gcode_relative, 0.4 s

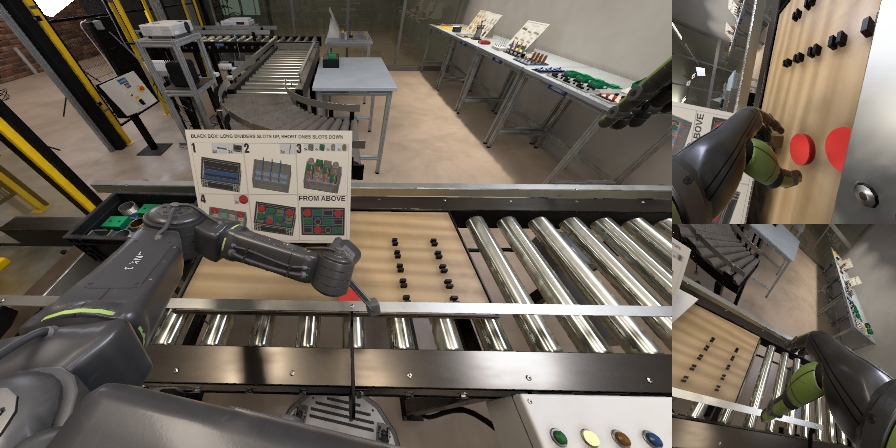R 404 -296 435, 0 0 -100, 100 0 0, 96, tips 15 -12 123, 21 106 124, 4 106 125, -13 107 122, -28 104 102. L 427 67 30, 21 38 -90, -89 46 -1, 44, tips 15 -6 125, 15 -87 126, 7 -44 74, -10 -40 66, -21 -39 60. Base. Head 10 47. Camera 101 12 556, 67 12 -73, 17 -98 0

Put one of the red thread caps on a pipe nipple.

T2 G91 G1 X0.7 Y-1.0 Z-12.1 A0.0 B0.5 C0.0 S44.0
